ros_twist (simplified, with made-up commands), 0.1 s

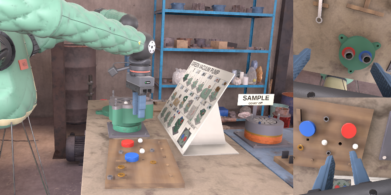R 597 -400 131, 0 1 -100, -33 94 1, 28. L 590 128 205, 0 0 -100, 6 -100 0, 110. Camera 507 -1324 389, 12 97 -22, 99 -11 3

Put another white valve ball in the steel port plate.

right_twist: {linear: {x: 0.023, y: -0.133, z: -0.188}, angular: {x: 0.03, y: -0.04, z: 0.09}}
right_gripper: {position: 0.028}
left_twist: {linear: {x: 0.000, y: 0.000, z: 0.000}, angular: {x: 0.00, y: 0.00, z: 0.00}}
left_gripper: {position: 0.110}
